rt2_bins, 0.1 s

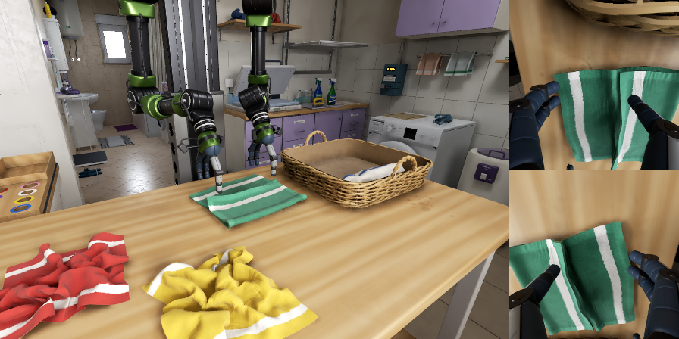R 418 -143 943, 1 0 -100, -100 -2 -1, 100, tips 0 -59 145, 12 58 146, -12 58 147. L 393 59 943, 1 1 -100, 100 2 1, 99, tips 0 59 145, 12 -57 147, -12 -57 147. Base. Camera 1112 -398 1263, -80 47 -36, 51 86 0

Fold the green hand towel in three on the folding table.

0 126 128 128 128 128 128 53 128 128 128 128 128 128 128 128 128 126 128 128 128 128 128 54 128 128 128 128 128 128 128 128 128 128 128 128
